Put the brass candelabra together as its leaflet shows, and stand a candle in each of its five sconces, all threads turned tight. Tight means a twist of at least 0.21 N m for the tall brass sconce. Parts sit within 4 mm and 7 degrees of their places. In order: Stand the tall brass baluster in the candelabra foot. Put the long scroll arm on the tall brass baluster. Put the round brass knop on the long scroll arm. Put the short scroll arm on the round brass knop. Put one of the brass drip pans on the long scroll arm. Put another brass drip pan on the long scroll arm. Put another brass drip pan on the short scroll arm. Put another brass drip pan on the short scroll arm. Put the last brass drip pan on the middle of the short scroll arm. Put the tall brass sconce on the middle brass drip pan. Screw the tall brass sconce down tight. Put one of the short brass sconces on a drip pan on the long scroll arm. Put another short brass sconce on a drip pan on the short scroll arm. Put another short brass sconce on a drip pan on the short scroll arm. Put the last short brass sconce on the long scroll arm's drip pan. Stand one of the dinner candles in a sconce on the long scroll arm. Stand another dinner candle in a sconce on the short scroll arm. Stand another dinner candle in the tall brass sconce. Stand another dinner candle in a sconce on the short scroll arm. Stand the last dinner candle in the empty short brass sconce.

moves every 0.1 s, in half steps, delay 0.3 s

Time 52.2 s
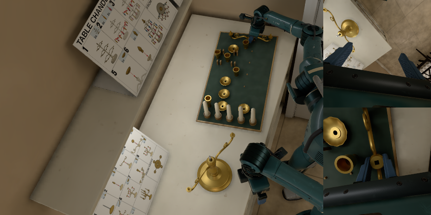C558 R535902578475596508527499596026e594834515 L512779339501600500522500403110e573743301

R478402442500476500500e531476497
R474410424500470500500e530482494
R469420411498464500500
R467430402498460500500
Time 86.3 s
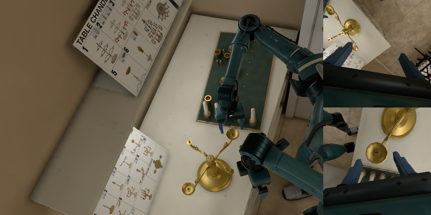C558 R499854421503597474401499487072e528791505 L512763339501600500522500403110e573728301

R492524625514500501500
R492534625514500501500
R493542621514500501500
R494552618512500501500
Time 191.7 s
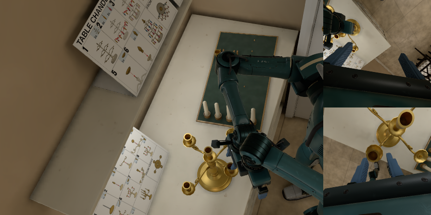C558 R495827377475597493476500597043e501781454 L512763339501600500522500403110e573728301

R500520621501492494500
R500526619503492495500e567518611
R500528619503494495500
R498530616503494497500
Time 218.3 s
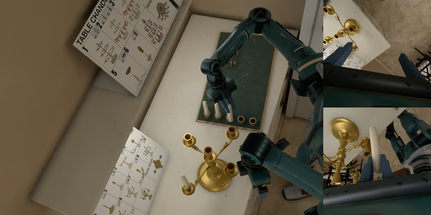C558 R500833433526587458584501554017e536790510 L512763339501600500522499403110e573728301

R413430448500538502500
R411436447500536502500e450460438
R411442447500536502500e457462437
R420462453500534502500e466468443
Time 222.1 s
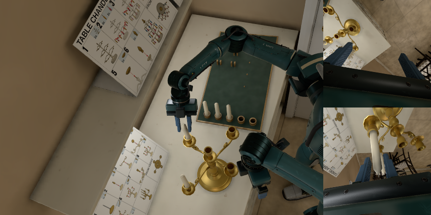C558 R454813405495587451600501490029e511780483 L512763339501600500522500403110e573728301

R503464521
R510456527
R519460533500500500508
R535486553
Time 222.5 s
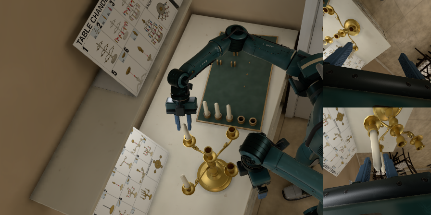C558 R454811406495587451600501490030e511780483 L512763339501600500522500403110e573728301

R551518573
R559546583498498500500
R561564583
R562574580
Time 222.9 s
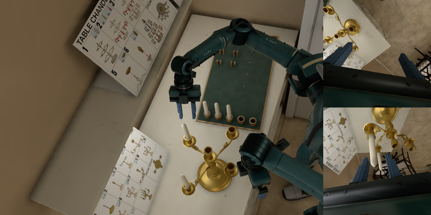C558 R460805416494587452599501490038e515778489 L512763338501600500522500403110e573728301

R561578577
R559582575
R557584574
R556586572
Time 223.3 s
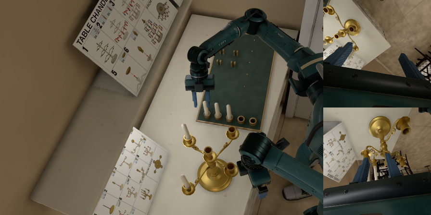C558 R473819435494587451600501491038e531786507 L512763339501600500522500403110e573728301

R554590570
R551592565
R550592560
R542586550498500500500
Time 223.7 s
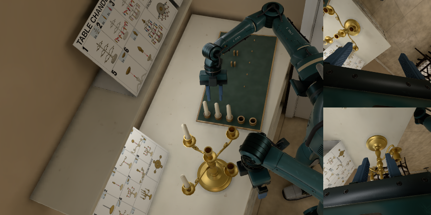C558 R486838451495587451600501491038e550792517 L512763339501600500522500403110e573728301

R532574538e534504505
R521558523e516506502 Le500504502
R510540510
R503520505
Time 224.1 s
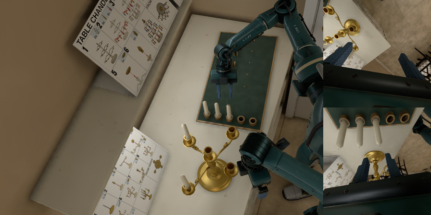C558 R495855462495587450600501491038e565793521 L512763339501600500522500403110e573728301

hold
hold
hold
R500516490
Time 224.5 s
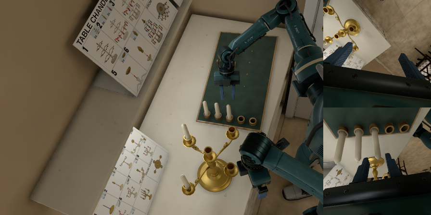C558 R498865466495586450600501491038e567794521 L512763339501600500522499403110e573729301

R499532479
R497540475502500500500
R497538475
R499532479
R499524487
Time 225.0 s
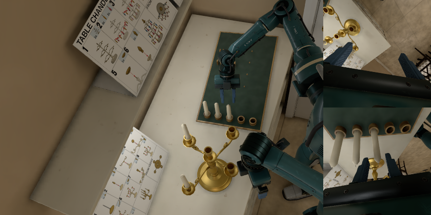C558 R498869463495587450600501491038e565794521 L512763339501600500522499403110e573729301

R500516492
R499512494
R499510494
R499508496
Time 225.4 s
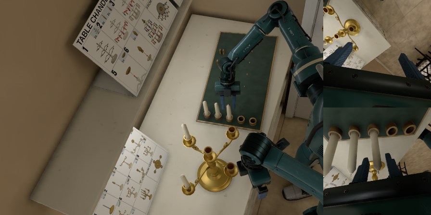C558 R498876459495587451600501491038e560795520 L512763339501600500522500403110e573729301

hold
R500502498
R500502498500500500462
hold
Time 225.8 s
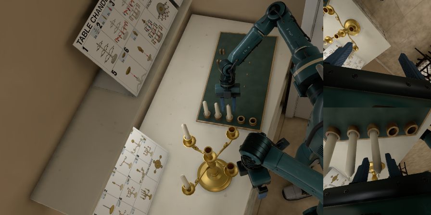C558 R497878458495587451600501491038e558795519 L512763339501600500522500403110e573729301

hold
hold
hold
hold
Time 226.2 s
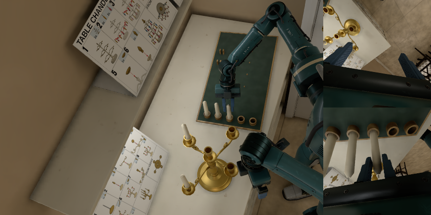C558 R497878457495587451600501491019e558795519 L512763339501600500522500403110e573729301

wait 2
R500478500
R498456500
R496440489
R492432474500498500500
R484420453500494500500
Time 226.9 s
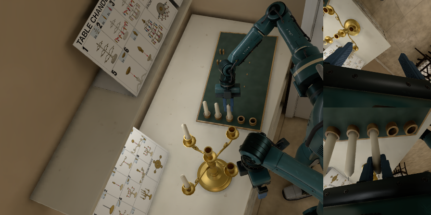C558 R497876457495587451600501491017e558795520 L512763339501600500522499403110e573729301

R479410438498494500500
R477406431498494500500
R475408429500494500500e439488480
R473408426500494500500e430478474 Le501494496
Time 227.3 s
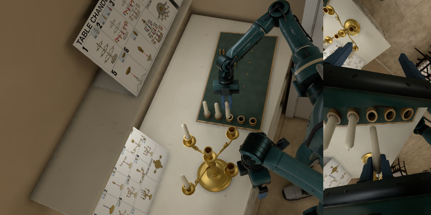C558 R496864454495587451600501492017e559794520 L512763339501600500522499403110e573729301

R474408424500494500500
R474410424500494500500
R474412424498492500500
R474412424498492500500
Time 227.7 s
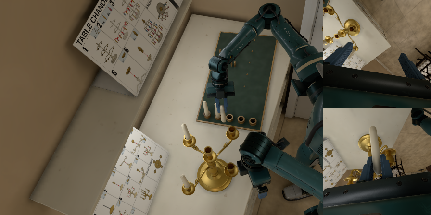C558 R490841436498587450600501497017e546792515 L512763339501600500522499403110e573728301

R474414422500494500500e431458441
R473414418500494500500e435450434
R471418418500494500500
R471426418498492502500
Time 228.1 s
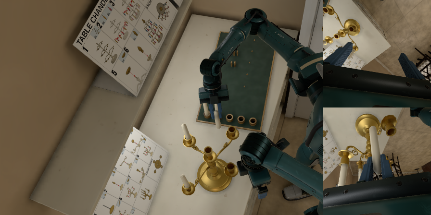C558 R485821420501587450600501503017e530786506 L512763339501600500522499403110e573728301

R473440420498492502500
R475462429500494500500
R480486442500496500500
R487510464
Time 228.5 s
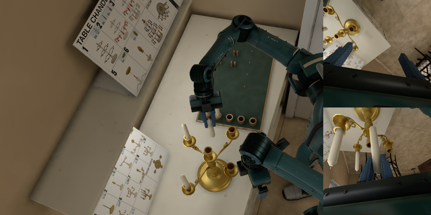C558 R479803401504587450600500508017e516776490 L512763339501600500522499403110e573728301

R493524484
R499518496
hold
hold
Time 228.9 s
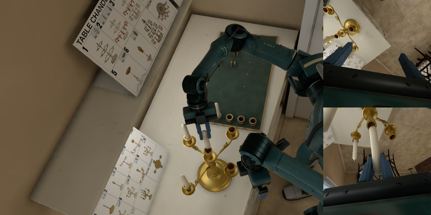C558 R475799389506587451599500511017e510772478 L512763339501600500522500403110e573728301

R500502500
R500504500502500500500
R500508500
R500510500
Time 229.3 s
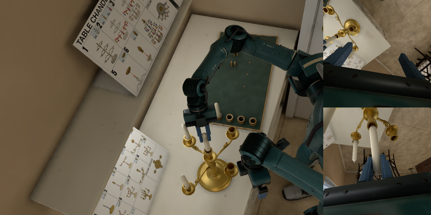C558 R474801388505587450599500511017e509773478 L512763339501600500522500403110e573728301

R500512500
R500510500
R500510500
R502510500
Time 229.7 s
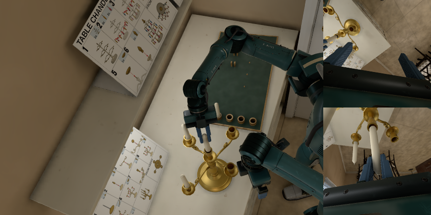C558 R474803388505587451599501511017e509774478 L512763339501600500522500403110e573728301

R502510500
R500510500
R500510500
R500510500
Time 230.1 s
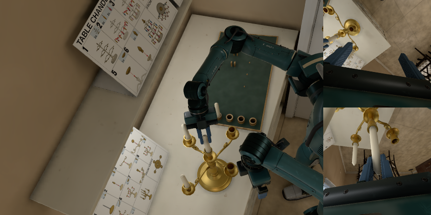C558 R475805388505587451599501511017e509775478 L512763339501600500522500403110e573728301

R500510502
R500510502
R500510500
R500510500
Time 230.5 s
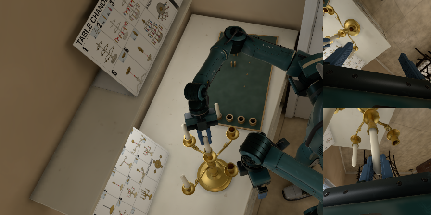C558 R475808388505587451599501511017e509776478 L512763339501600500522500403110e573728301

R500510500
hold
hold
hold
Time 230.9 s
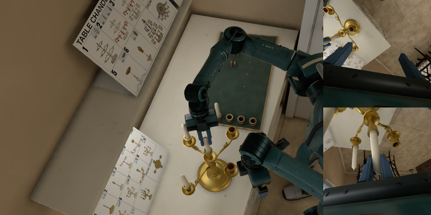C558 R475810388505587451599501511017e509777479 L512763339501600500522500403110e573728301

R500500500502500500513
hold
hold
hold
R501488504
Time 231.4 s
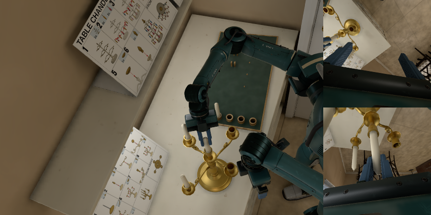C558 R475811388505587451599501511018e509777479 L512763339501600500522500403110e573728301

R499470514
R500462529500500500508
R503468542
R507490561498504500500
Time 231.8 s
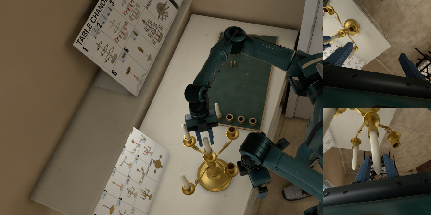C558 R475810388505587452599501511030e509777479 L512763339501600500522500403110e573728301

R509522586498506500500
R514550602500506500500
R515566606500508500500
R514572602500508500500
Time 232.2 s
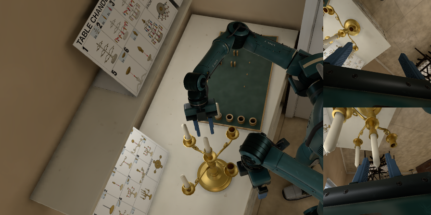C558 R475804397504587451599501510038e513776485 L512763339501600500522500403110e573728301

R515576600500506500500
R515580598500506500500
R513582597500508500500
R513584595500508500500
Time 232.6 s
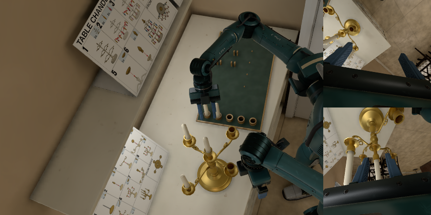C558 R478817420501587450600501504038e526785503 L512763339501600500522500403110e573728301

R514584593500506498500
R512586591502506498500
R512588591502508500500
R512584583500508500500
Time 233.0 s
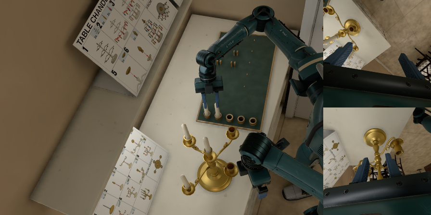C558 R480833439498587450600502500038e543791514 L512763339501600500522500403110e573728301

R511574570500506500500
R507560551
R503546531500502500500
R502528517
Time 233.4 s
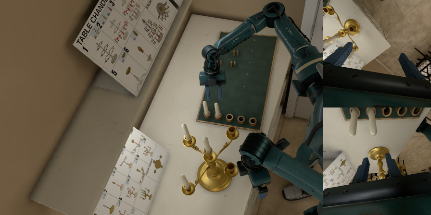C558 R483854461496587451600501494038e554794518 L512763339501600500522500403110e573728301

hold
hold
hold
R498500500
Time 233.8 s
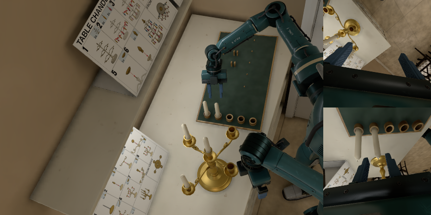C558 R484864469495587450600501492038e556794519 L512763339501600500522500403110e573728301

R498504498
R498516489500502500500
R498530481
R499538477500502500500
R499540477
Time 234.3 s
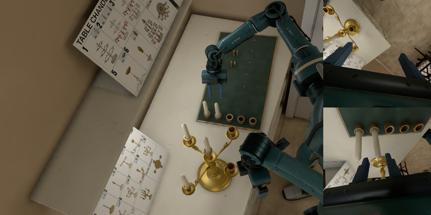C558 R484865470495587451600501492038e556794519 L512763339501600500522500403110e573728301

R499534479
R499524485
R498516491
R497514493
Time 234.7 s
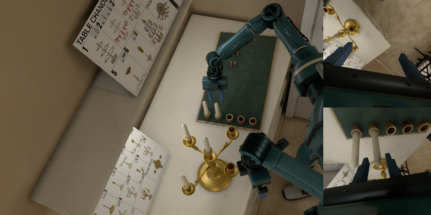C558 R484871466494587451600501491038e552795518 L512763339501600500522500403110e573728301

R499512494
R501508496
R500504498
hold
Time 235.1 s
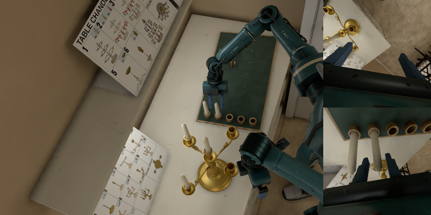C558 R484877462494587451600501490038e549797517 L512763339501600500522499403110e573728301

hold
R500500500500500500462
hold
hold
hold
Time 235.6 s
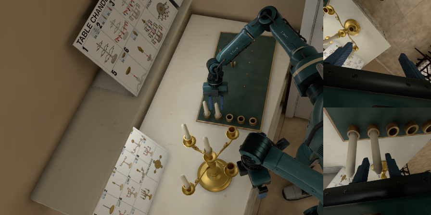C558 R484878462494587451600501490038e549797516 L512763339501600500522499403110e573728301

hold
R498500500
hold
hold
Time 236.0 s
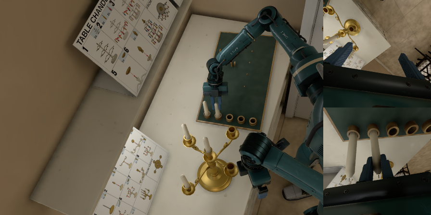C558 R484878462494587451600501490018e549797516 L512763339501600500522500403110e573728301

hold
R500480500
R500456500
R501436496
R502422490
R503406476500496500500
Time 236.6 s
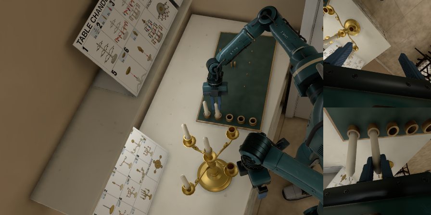C558 R484877462494587451600501490017e549797517 L512763339501600500522499403110e573728301

R504396462500494500500
R506398446500492500500
R509404432498490500500
R509410422498490500500
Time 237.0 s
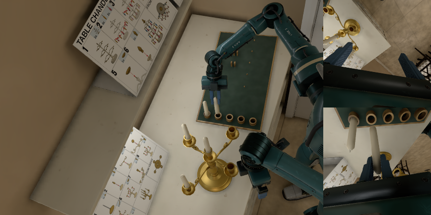C558 R484859459494587451600501491017e553794518 L512763339501600500522499403110e573728301

R508414418500488500500
R510420412500488500500
R511426406500488500500e436478465
R511430404498486500500
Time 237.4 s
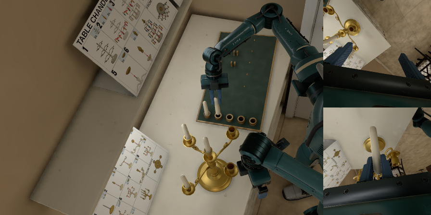C558 R486838445497587450600502498017e548793516 L512763339501600500522499403110e573728301

R510432400498486500500
R511438398500486500500
R511442398500486500500
R512448394498486500500
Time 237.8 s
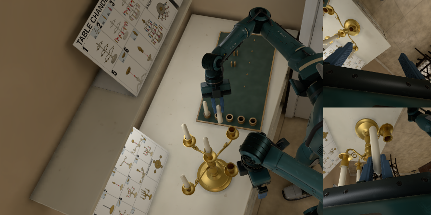C558 R488821425502587450600502508017e534789509 L512763339501600500522499403110e573728301

R512452392498486500500
R512458390500486500500e444462412
R512466392500486502500e453464409
R511482404498488502500e463476418
